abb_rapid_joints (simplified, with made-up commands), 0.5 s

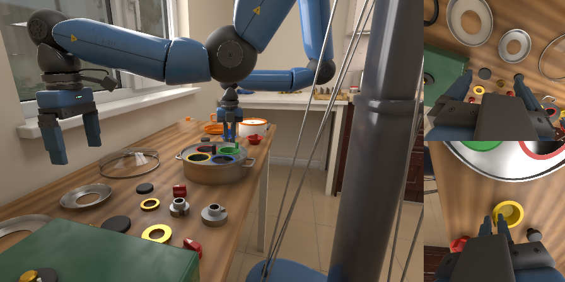R joints -8 -20 112 0 -92 -91, 308 -184 50, 0 0 -100, 99 15 0, 17. L joints 7 25 80 0 -105 -7, 582 274 165, 0 0 -100, 0 -100 0, 94. Torso joints 837. Base. Camera 227 681 322, 16 -94 -30, -99 -16 -3
T_ROB_R: MoveAbsJ [-8.1,-19.9,112.2,-0.1,-92.3,-90.8], v10, fine, tool0;
T_ROB_R: g_MoveTo 16.7;
T_ROB_L: MoveAbsJ [6.7,25.4,80.0,0.0,-105.4,-6.7], v10, fine, tool0;
T_ROB_L: g_MoveTo 94.0;
Set_torso [837.2];
Set_base [0.0,0.0,0.0];

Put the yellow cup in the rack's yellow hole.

T_ROB_R: MoveAbsJ [-7.9,-20.0,112.6,-0.1,-92.5,-91.0], v10, fine, tool0;
T_ROB_R: g_MoveTo 0.0;
Set_base [-0.2,0.0,0.0];
